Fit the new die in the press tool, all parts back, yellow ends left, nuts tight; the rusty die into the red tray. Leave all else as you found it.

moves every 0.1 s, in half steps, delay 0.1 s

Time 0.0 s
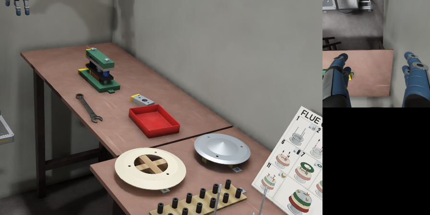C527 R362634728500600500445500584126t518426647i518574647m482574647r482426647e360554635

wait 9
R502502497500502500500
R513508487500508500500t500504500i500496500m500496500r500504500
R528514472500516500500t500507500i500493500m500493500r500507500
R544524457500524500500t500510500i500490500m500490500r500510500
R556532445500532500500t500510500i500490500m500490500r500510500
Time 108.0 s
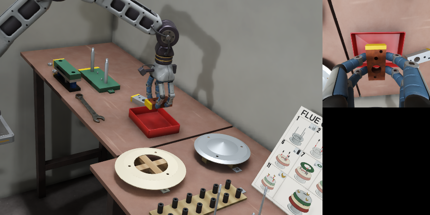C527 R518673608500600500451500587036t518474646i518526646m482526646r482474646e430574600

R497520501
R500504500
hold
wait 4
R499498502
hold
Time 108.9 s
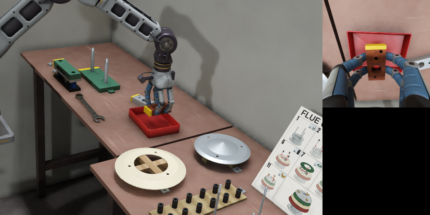C527 R517678608501600501448500586036t518474646i518526646m482526646r482474646e432575600

hold
hold
R493512500
R488526500
R492538502
R497542501
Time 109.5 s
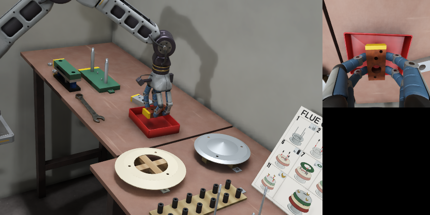C527 R516681608501600501448500586036t518474646i518526646m482526646r482474646e432576600

R500534500
R500518500
R498512499
R498514499t500517494i501475490m501475491r501524491
R500510500t500506499i500491498m500491498r500509498
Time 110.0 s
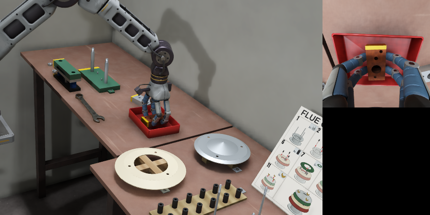C527 R516690608501600501448500586036t518474646i518526646m482526646r482474646e435579601

Rt500499500i500500501m500500501r500500501
Ri500501500m500501500r500499500
Rt500499500
Ri500500499m500500499r500500499
Rt500497500i500502500m500502500r500498500
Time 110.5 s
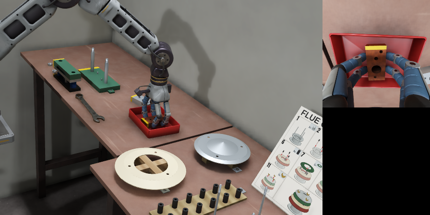C527 R516691608501600501448500586041t518472646i518529647m482528646r482472646e436579601

Rt500493500i500507500m500507500r500493500
Rt500493500i500507500m500507500r500493500
Rt500496500i500505500m500505500r500495500
R500496500
R500478500
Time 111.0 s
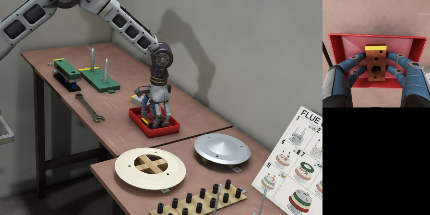C527 R516691608501600501448500586054t518465646i518535646m482535646r482465646e436579601

R500460504500504500500
R493454528500524500500
R483458555499550502500
R476472579499570502500
R474488591500582500500
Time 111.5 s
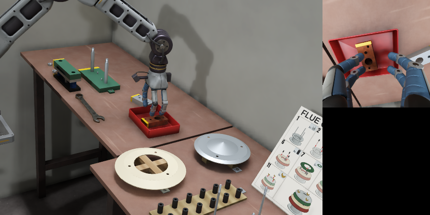C527 R513681617500600500472500596054t518465646i518535647m482535646r482465646e431575603

R473494596500586500500
R473494596500588500500
R475496592500584500500
R476498583500578500500
R482508561502558501500
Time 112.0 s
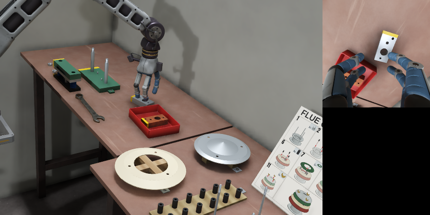C527 R506679642501600499549500587054t518465646i518535647m482535646r482465646e427573615

R489514538502534501500
R495512516500516500500
hold
R500500500
hold
R501504498
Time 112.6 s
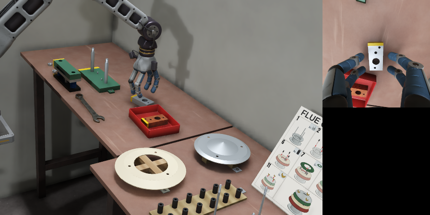C527 R504681649501600499568500573054t518465646i518535647m482535646r482465646e426574620

R502520497502502501500
R502538497t500502500i500498500m500499500r500501500
R502546497t500505500i500495500m500495500r500505500
R499542497
R500524500t500505500i500495500m500495500r500505500
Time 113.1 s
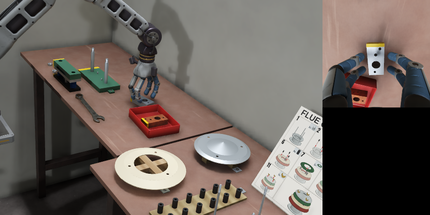C527 R504687649500600500569500573053t518466646i518534647m482535646r482465646e429577620

Rt500505500i500495500m500495500r500505500
R500500500t500505500i500495500m500495500r500505500
Rt500499500i500495500m500495500r500505500
Rt500501500i500498500m500499500r500501500
Rt500510497i500486496m500487496r500513496
Rt500520494i500474491m500475491r500526491
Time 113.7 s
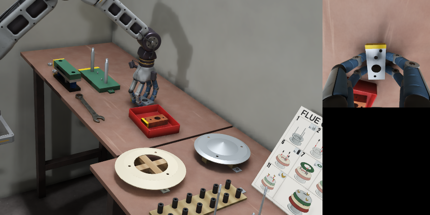C527 R504691649500600500569500573039t518472647i518527647m482527646r482472647e430578621

Rt500524491i500467486m500467486r500533486
Rm500468487r500532487
hold
R499496502
R498476503498502499500
R494452506
R483426518500504500500
R468410530500506500500
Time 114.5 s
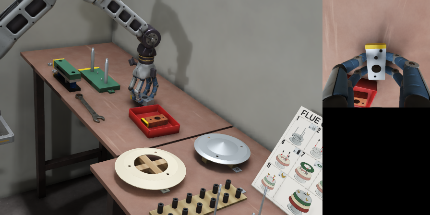C527 R503687649500600499569500572036t518474646i518526646m482526646r482474646e428576621

R454408542500506500500
R443420552500506500500
R436432560500506500500
R433438565502506501500
R432442564502506501500
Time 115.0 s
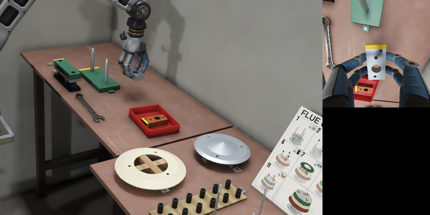C527 R490665662501600499573500568036t518474646i518526646m482526646r482474646e413565622

R432442564500506500500
R431442566500506500500
R431444566499506502500
R428448567499506502500
R428464567502508501500
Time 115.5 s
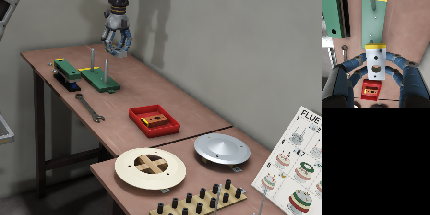C527 R471650679501600499577500564036t518474646i518526646m482526646r482474646e400559625

R435504562502508501500
R447548550500510500500
R468582530500510500500
R487598511502506501500
R497604501502506501500
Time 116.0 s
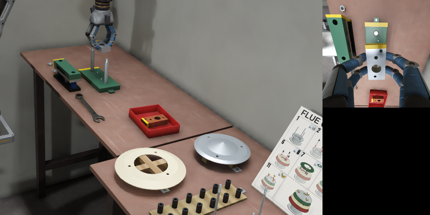C527 R456656694501600499582500557036t518474646i518526646m482526646r482474646e395559631

R499594497500506500500
R501572498
R501548498
R501522498
R500504500
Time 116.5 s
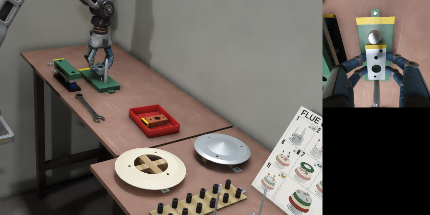C527 R455680694500600499584500554036t518474646i518526646m482526646r482474646e401565638

hold
hold
hold
R501500498
R499506497
R499508497500502500500
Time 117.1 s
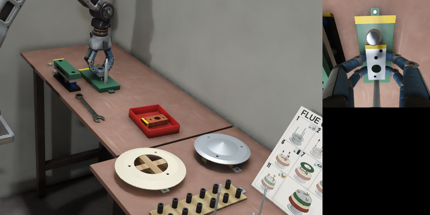C527 R456681694500600499584500554036t518474646i518526646m482526646r482474646e401565638

R500508500
R500508500
R500508500
R500508500
R500508500
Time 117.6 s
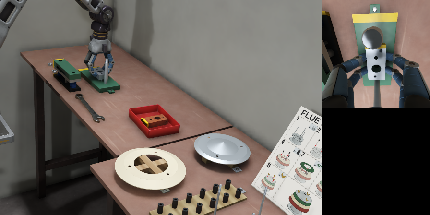C527 R456684694500600499584500554036t518474646i518526646m482526646r482474646e402566639

R498506499
R500506500
R500504500
hold
hold
R500496500
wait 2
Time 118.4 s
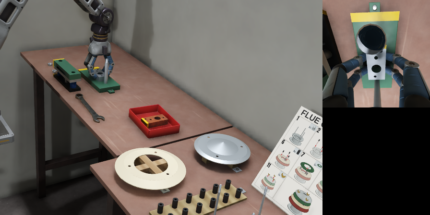C527 R455686694500600500584500554036t518474646i518526646m482526646r482474646e403567640

hold
R500502500t500514496i500480494m500480494r500520494
R500504500500498500500t500502499i500496499m500496499r500504499
Rt500499500i500501500m500501500r500499500
hold
Rt500499500
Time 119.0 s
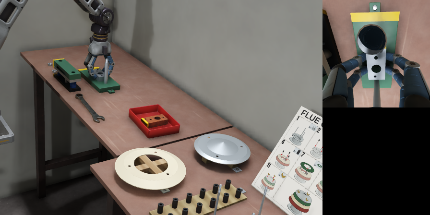C527 R456686694501600500584500554040t518472646i518528646m482528646r482472646e403567640

R498500499
R498482499t500497500i500503500m500503500r500497500
R498462499500502500500t500493500i500508500m500507500r500492500
R494436499t500490500i500513500m500512500r500488500
R482424494t500491500i500510500
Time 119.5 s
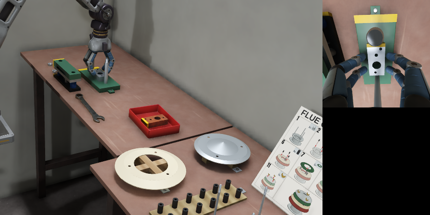C527 R455681693500600500584500554050t518467646i518533646m482532646r482468646e402566638

R454434484
R427456473
R413478470
R409496469
R411504470
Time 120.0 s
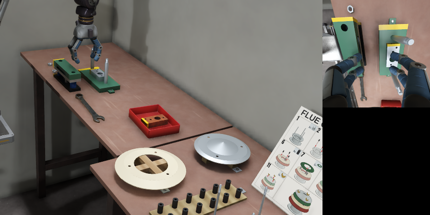C527 R441668688501600500584499554065t518460646i518541646m482541646r482460646e388556628

R421508472
R444514481
R467518490
R487514495
hold
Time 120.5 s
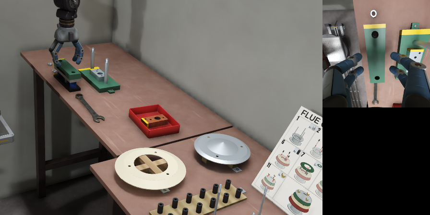C527 R423672682501600500584499554065t518460646i518541646m482541646r482460646e379552621

hold
R500500500
R500504500
R502518501500498500500
R503534502500496500500
R503548502
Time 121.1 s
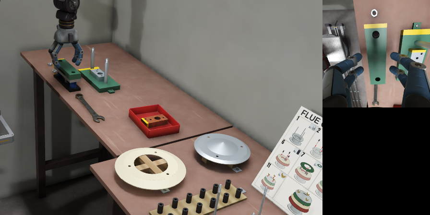C527 R423673682500600500584500554065t518460646i518541646m482541646r482460646e379552622

R502556501
R500558500
R498556499t500502500i500498500m500498500r500502500
R498548499t500505500i500495500m500495500r500505500
R500536500
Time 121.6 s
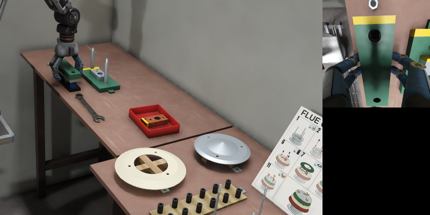C527 R423688682500600500583500555064t518460646i518541646m482541646r482460646e385556631

R500520500t500505500i500495500m500495500r500505500
Rt500505500i500495500m500495500r500505500
Rm500495500r500505500
Rt500504500i500495500m500496500
Rt500504500i500495500m500496500r500505500
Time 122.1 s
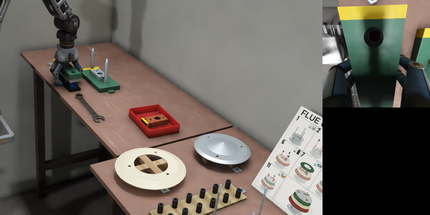C527 R423693682501600500583499555052t518468646i518535646m482533646r482466646e387558633

Rt500499500m500496500
Rt500499500i500495500m500496500r500505500
Rm500501500r500499500
Ri500495500
Ri500500501m500499500r500501500
Rt500513497i500481495m500480495r500520495
Rt500527491i500464486m500463486r500537486
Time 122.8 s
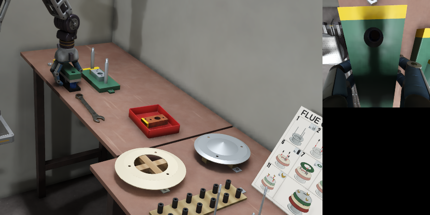C527 R423693682501600500583499555047t518468646i518531646m482532646r482468646e387558633

Rt500535485i500452475m500452475r500548475
hold
R500498500
R500488500r500546476
R500476500
R500456500
R501436503
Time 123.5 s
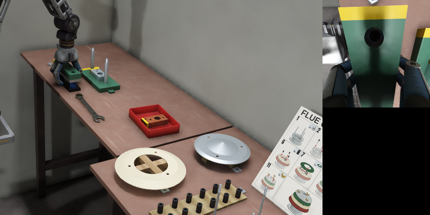C527 R423693682500600499583500555041t518471646i518529646m482529646r482471646e387558633

R501422503
R502402501
R502398501
R500408500
R501418503
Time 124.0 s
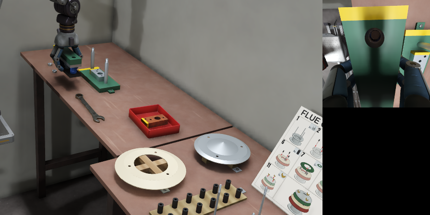C527 R423674682500600500583500555041t518471646i518528646m482529646r482471646e380552623

R503416502
R515422506
R529430510
R545446515
R556462519
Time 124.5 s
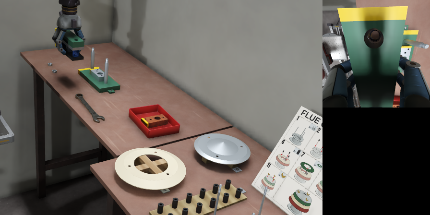C527 R426657684500600500583500555041t518471646i518528646m482529646r482471646e376550617

R561476522
R564484522
R564486522500502500500
R564486522
R556484519
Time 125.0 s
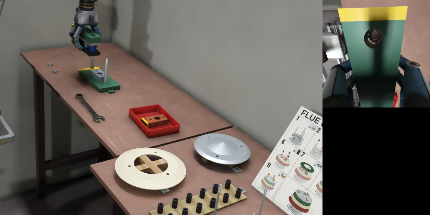C527 R443654689500600499584501555041t518471646i518528646m482529646r482471646e386554625

R548484517
R536486514
R523492509
R512496503
R506498501
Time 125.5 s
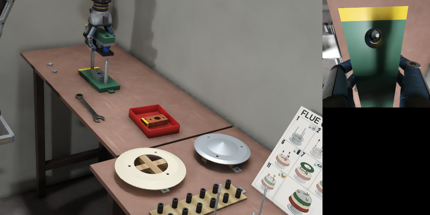C527 R454655693500600499584501554041t518471646i518528646m482529646r482471646e394559630

R502494501
hold
hold
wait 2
R498486499
R498490499
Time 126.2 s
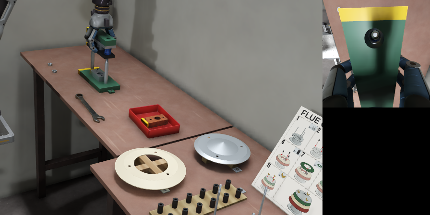C527 R455658694500600500584500554041t518471646i518528646m482529646r482471646e395560631

R497494501500502500500
R497494501
R498496499
R499496497
R501496498
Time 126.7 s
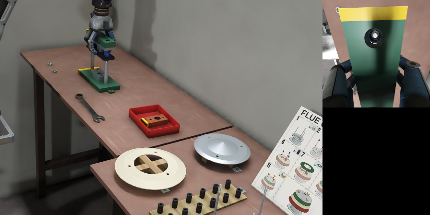C527 R455660694500600500584500554041t518471646i518528646m482529646r482471646e395560632

R500494500
R498494499
R498494499
R498494499
R500494500
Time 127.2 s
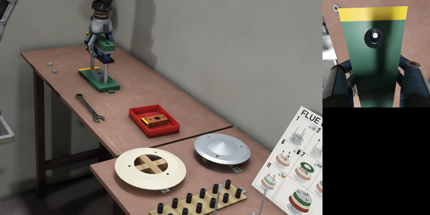C527 R455663694500600500584500554041t518471646i518528646m482529646r482471646e396561633

R500494500
R500494500
R498494499
R498494499
R498496499
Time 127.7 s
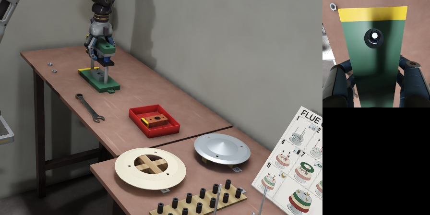C527 R455666694500600500584500554041t518471646i518528646m482529646r482471646e397561633

R498496499
R500494500
R500494500
R498494499
R498494499
